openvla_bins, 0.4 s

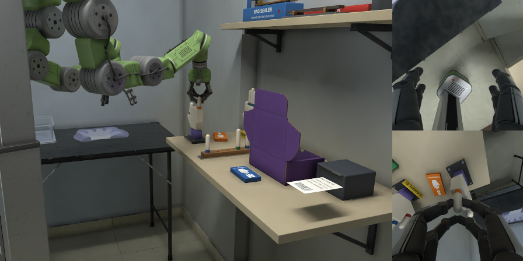R 15 -137 1567, 1 79 61, -100 -2 5, 9, tips 19 -12 145, 18 13 145, -18 4 145, -18 -5 145. L -358 -132 1715, 8 96 28, 96 0 -28, 126, tips 18 74 147, 18 -74 147, -18 -74 147, -18 74 147. Base. Camera 430, 1 -97 -24

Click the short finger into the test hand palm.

127 127 127 128 128 128 0 128 128 128 128 128 128 128 128 128 128 128 128 127 128 127 128 128 128 255 128 128 128 128 128 128 128 128 128 128 128 128 128 128 128
